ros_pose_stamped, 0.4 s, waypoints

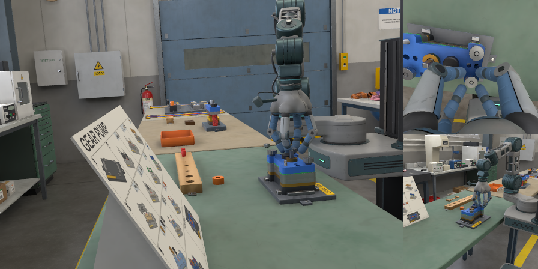R 309 209 952, 0 -1 -100, -60 -80 1, 34, tips 0 -26 158, 26 0 158, 0 26 158, -26 0 158. Base. Camera 656 1271 1177, -9 -98 -16, -99 10 -6
pose: {position: {x: 0.3089, y: 0.2094, z: 0.9521}, orientation: {x: 0.949, y: -0.316, z: -0.001, w: 0.003}}
gripper: {position: 0.0336}
thumb: {thumb_x: 0.0000, thumb_y: -0.0264, thumb_z: 0.1576}
index: {index_x: 0.0261, index_y: 0.0000, index_z: 0.1577}
middle: {middle_x: 0.0000, middle_y: 0.0262, middle_z: 0.1580}
ring: {ring_x: -0.0263, ring_y: 0.0000, ring_z: 0.1577}
base: {forward: 0.0000, left: 0.0000, turn_left: 0.000}

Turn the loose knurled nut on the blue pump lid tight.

pose: {position: {x: 0.3090, y: 0.2094, z: 0.9521}, orientation: {x: 0.948, y: -0.318, z: -0.001, w: 0.003}}
gripper: {position: 0.0194}
thumb: {thumb_x: 0.0000, thumb_y: -0.0176, thumb_z: 0.1576}
index: {index_x: 0.0159, index_y: 0.0000, index_z: 0.1577}
middle: {middle_x: 0.0000, middle_y: 0.0216, middle_z: 0.1572}
ring: {ring_x: -0.0160, ring_y: 0.0000, ring_z: 0.1577}
